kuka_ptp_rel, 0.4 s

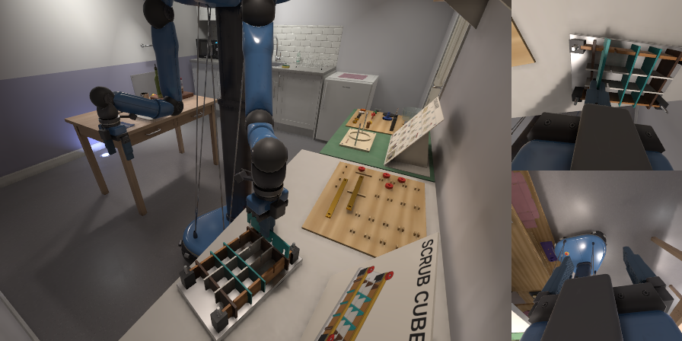R joints 4 -4 119 0 -115 -4, 396 -237 953, 0 0 -100, 0 -100 0, 94. L joints 29 22 84 -1 -106 36, 504 452 942, -1 1 -100, 91 -42 -1, 3. Torso joints 773. Base. Camera 916 615 1400, -77 -37 -53, -44 90 1

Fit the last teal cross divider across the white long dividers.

L: PTP_REL {A1 -3.02, A2 1.65, A3 -5.86, A4 0.20, A5 4.14, A6 6.39}
L: GRIP(0.0)
